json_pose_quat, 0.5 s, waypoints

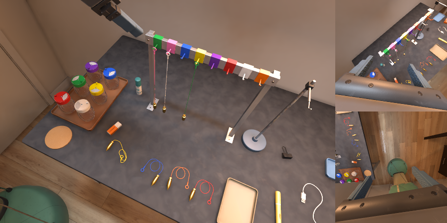R 542 42 568, 0 0 -100, 0 -100 0, 110. L 626 582 491, 35 50 -79, 50 -82 -29, 96. Camera 801 221 714, -11 53 -84, 96 29 5
{"right": {"position": [0.542, 0.042, 0.568], "rotation": [0.001, 1.000, -0.001, -0.001], "gripper": 0.110}, "left": {"position": [0.626, 0.582, 0.491], "rotation": [0.213, -0.923, -0.213, -0.241], "gripper": 0.096}}

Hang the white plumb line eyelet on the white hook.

{"left": {"position": [0.642, 0.574, 0.452], "rotation": [0.306, -0.832, -0.306, -0.347], "gripper": 0.067}}
